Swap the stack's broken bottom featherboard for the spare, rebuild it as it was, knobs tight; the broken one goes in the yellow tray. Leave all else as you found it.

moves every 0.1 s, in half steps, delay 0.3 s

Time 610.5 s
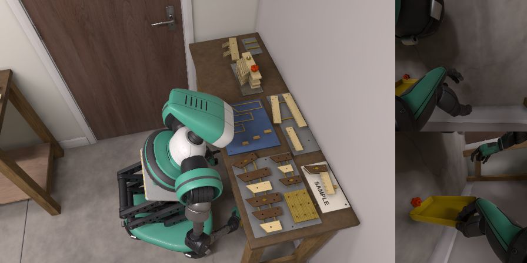C554 R550958420567573514479500598000t515540624i523553624m506551624r490543556l478542551e484858352 L514956525567550555532414539067t515494624i524412625m507412625r490460566l479461560e451845538

hold
hold
B496500500
B484501500
B468502500
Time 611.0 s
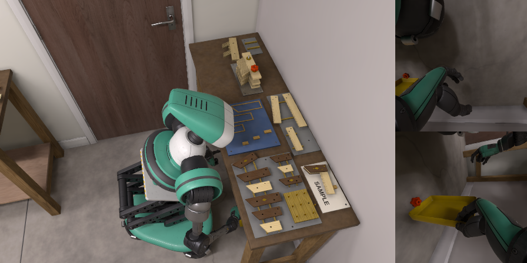C554 R549958420567573514479500598000t515540624i523553624m506551624r490543556l478542551e483858352 L514956525567550555532414539067t515494624i524412625m507412625r490460566l479461560e451845538

R498494499501500498500 B454504500
B448504501
R500498500 B450504501
B460503500
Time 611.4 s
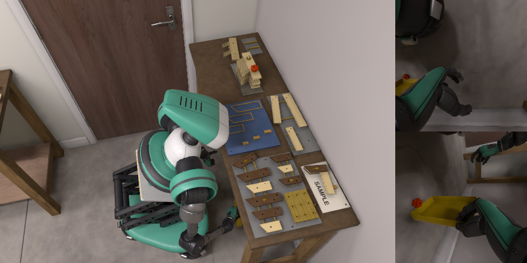C554 R541958418567573514479500598000t515540624i523553624m506551624r490543556l478542551e477858351 L505956524567550555532414539067t515494624i524412625m507412625r490460566l479461560e445845537

B475502500
hold
hold
hold
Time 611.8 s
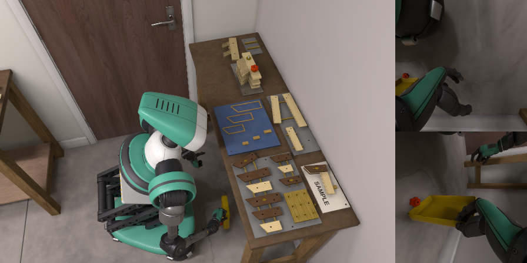C554 R521958416568572514479500598000t515540624i523552624m506551625r490543556l478542551e456858348 L485956522567549555532413539067t515494624i524412625m507412625r490460566l479461560e424845534

hold
Ri498487494m498482488
hold
hold
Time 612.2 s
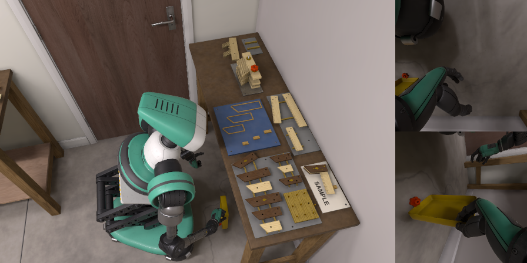C554 R521958416567573515479500598000t515540624i523552624m506551625r490543556l478542551e454858348 L485956522567550555532414539067t515494624i524412625m507412625r490460566l479461560e422845534

Ri497490496
hold
hold
Lt502498500i500499500
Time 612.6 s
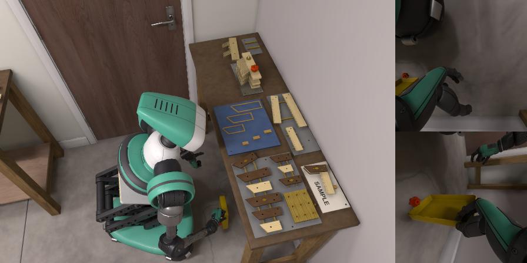C554 R521958416567572515479500598000t515540624i525552624m506551624r490543556l478542551e454858348 L485956522567550555532414539067t515494624i524412625m507412625r490460566l479461560e422845534

Lt523488501i501486498m500492501r500501503
Lt548462491i502468491m499479501r499495528l500502509
Lt554439473i502455480m498455492r494459553l494485536
Lt530425457i501462477m498449482r492414541l484445542
Lt497434457i501477482m498462481r492406508l480421520
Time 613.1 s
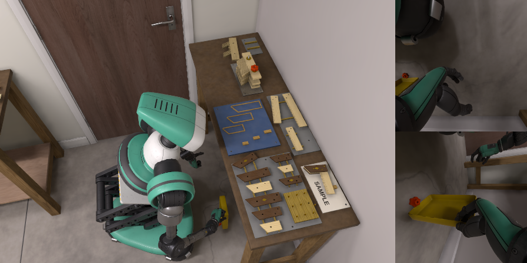C554 R520958416567572515478500598000t514540624i524553625m506551624r490543556l478542551e454858348 L485956522567550555532414539067t520492625i524409625m507411625r490460566l479461560e422845534

Lt483459472i500490490r498436484l482433493
Lt483481488i500494494m500490490r501476485l494468485
Lt491495499r501490491l501488489
R502498501t497535480i497489495 L498500506t496498500r500493493l502494494
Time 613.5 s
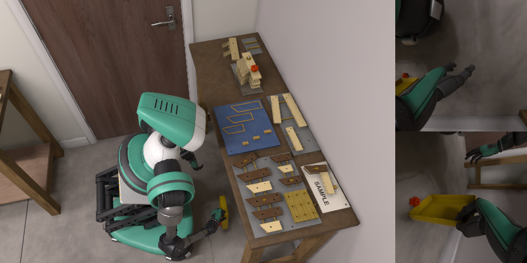C554 R520958416567572515478500598000t514540624i524553625m506551624r490543556l478542551e454858348 L485956522567550555532414539040t574415585i526362603m505357612r482385618l464414606e422845534

R508498500 L490504520504500501500
R511500497 L482508536508498502500
R508500488 L477512547510498503500
R506498481 L474512551510498503500
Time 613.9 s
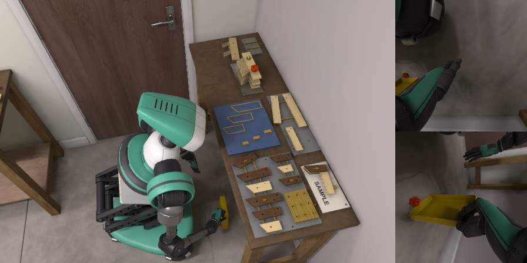C554 R521958416567572515478500598000t514540624i525553625m506551624r490543556l478542551e454858348 L484956522567550555532414539030t557396575i526356597m505347602r482358600l460379587e422845534

R505498478 L471512554509498505500t501501500
R504498480 L473512554509498505500
R502500480 L473514552510498503500t499500500
R503498482 L474514551510498503500t499500500
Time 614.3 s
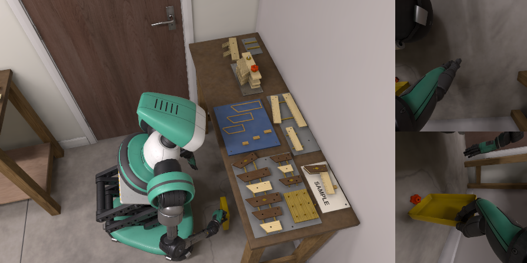C554 R522958414567572515478500598000t514540624i525552625m506552625r490543556l478542551e456858347 L480958531565547559533412534030t556396574i526356597m505347602r482355598l460377585e421844534

R502498488 L475512547509498505500
L482508538507500504500
R500500500 L490504520504500501500
Rt498535480i496489495m498481488
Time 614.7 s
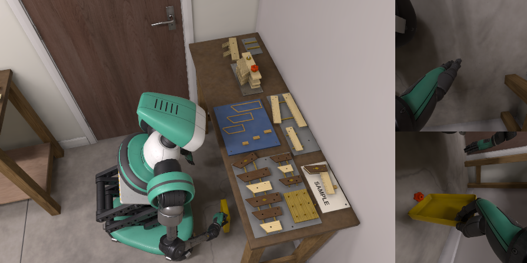C554 R523958410567572515479500598000t514540624i525552625m506552625r490543556l478542551e455857346 L474961542563545563535411528030t555396574i526356597m505347602r482355598l460377585e420844535

hold
hold
R499500502
R500498506t499535481i497488494 B500499498
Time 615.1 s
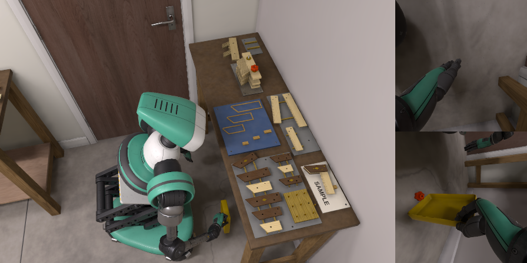C554 R523958409567572515479500598000t514540624i525552625m506552625r490543556l478542551e455857345 L471962547563544565536410525030t555396574i526356597m505347602r482355598l460377585e420844534

R498498512500498500500 B500497496
R499500518500496500500 B501495493
R497500524500496500500 B501494491
R496500532500496500500 B501493489
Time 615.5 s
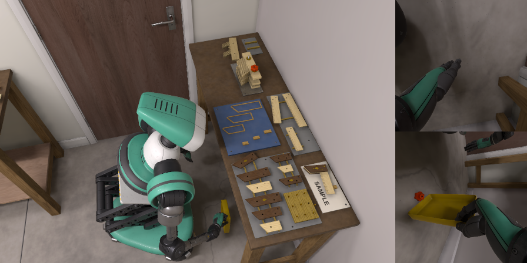C554 R523958409567572514479500598000t514540624i524552625m506552625r490543556l478542551e455857346 L472962547563544565536410526030t555396574i526356597m505347602r482355598l460377585e421844534

R495500538500494500500 B501491487
R495500542500494500500 B501490484
R494500546500492500500 B501489482
R492500552500492500500 B501488481
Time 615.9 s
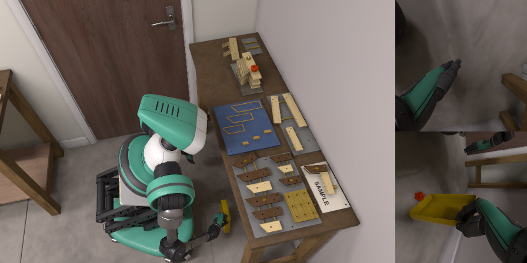C554 R523958410567572515478500598000t514540624i525552624m506552625r490543556l478542551e456858344 L476962543564544563537410525030t555396574i526356597m505347602r482355598l460377585e424844532

R494500555500492500500 B502486480
R492500558502492501500 B502486478
R494500561501490503500 B502485477
R493498565499490502500 B502485477
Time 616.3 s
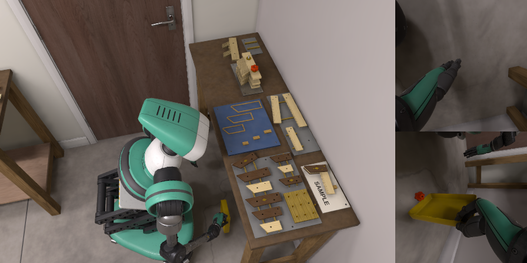C554 R523958410568572515478501598000t514540624i525552624m506551624r490543556l478542551e456859340 L483962536567544560538410523030t555396574i526356597m505347602r482355598l460377585e431844527

R493498565500490500500 B502484476
R492500567500490500500 B501484476
R492500567500490500500 B501484476
R493500565500490500500 B502484476
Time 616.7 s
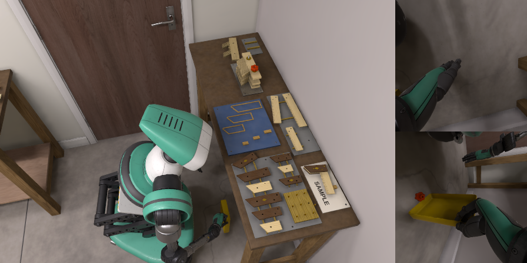C554 R523958410567573515478500598000t514540624i525552624m506551624r490543556l478542551e458861336 L492962525571544555540410520030t555396574i526356597m505347602r482355598l460377585e440844519

R493500563500490500500t500535480i496488495 B502485476
R494500561500490500500 B502485477
R492500558500492500500 B501486478
R494500555499492502500 B501487480
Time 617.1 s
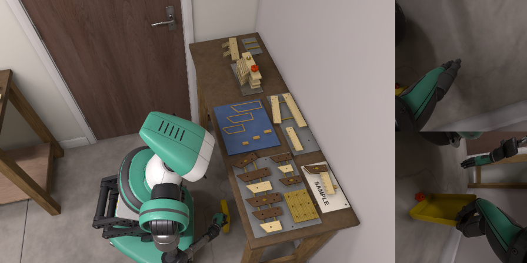C554 R523958410567572515478500598000t514540624i525552624m506551624r490543556l478542551e459863333 L501962512575544550541410517030t555396574i526356597m505347602r482355598l460377585e448844510

R494500553499492502500 B501488481
R496500547500494500500i496487494 B502488483
R494500540500494500500 B502490484
R497498537500494500500 B501491487
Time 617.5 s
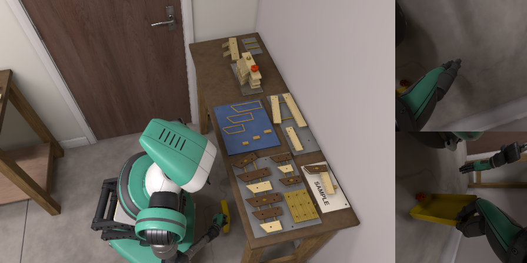C554 R523958410567572515478500598000t515540624i524553625m506552625r490543556l478542551e460863331 L508962500578544545542410514030t555396574i526356597m505347602r482355598l460377585e456844502

R499498531500496500500t500535481i498485493 B501493489
R497500524500496500500 B501494491
R497500518 B500496493
R497500510i495489495 B500497496
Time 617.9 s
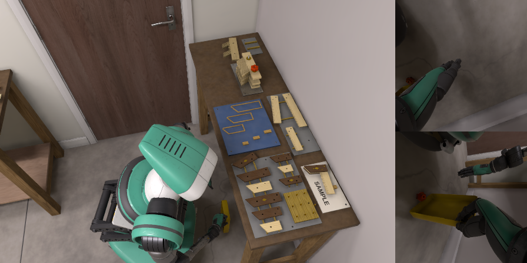C554 R524958409567572515478500597000t514541624i522553625m506552625r490543556l478542551e460863330 L514962491580544541543410513030t555396574i526356597m505347602r482355598l460377585e461844496

hold
hold
Ri497486493
hold
